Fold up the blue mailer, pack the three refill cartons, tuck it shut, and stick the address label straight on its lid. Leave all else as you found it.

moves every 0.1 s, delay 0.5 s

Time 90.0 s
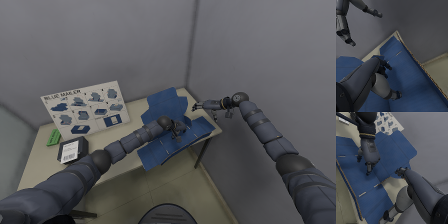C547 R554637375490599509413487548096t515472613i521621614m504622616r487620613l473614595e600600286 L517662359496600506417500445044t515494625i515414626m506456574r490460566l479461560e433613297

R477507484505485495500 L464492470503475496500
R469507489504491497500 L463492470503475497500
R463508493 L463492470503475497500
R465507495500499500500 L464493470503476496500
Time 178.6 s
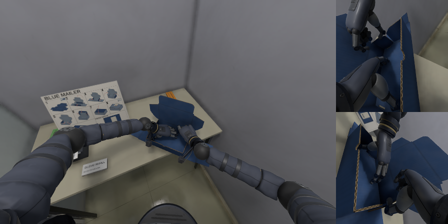C547 R525657357513584553443463573031t516515608i516579608m506543574r490540566l479539559e599614270 L495674359500598518400501492096t515526615i521381616m504380617r488380613l472383593e413592309

R512489488497497503500
R519493479496496505500t499500499
R524497473494494507500
R526500470493493508500e536472478
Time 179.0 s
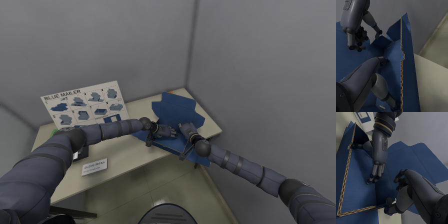C547 R526654359513584553443463573031t516515608i516579608m506543574r490540566l479539559e600612271 L495674359500598518400501492096t515526615i521381616m504380617r488380613l472383593e413592309

R527501470494493507500e534470477 Lm501501500
R527503471494494507500 Lt502498501
R526508473494494507500
R525515475495494507500 Lm501501501
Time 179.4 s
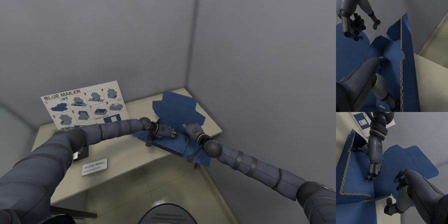C547 R532649352505587549442463572031t516515608i516579608m506543574r490540566l479539559e608607268 L495674359500598518400501492096t515526615i521381616m504380617r488380613l472383593e413592309

R523522478495494506500
R520524482496494505500
R512515490
R504506497499499501500 Lt502498502
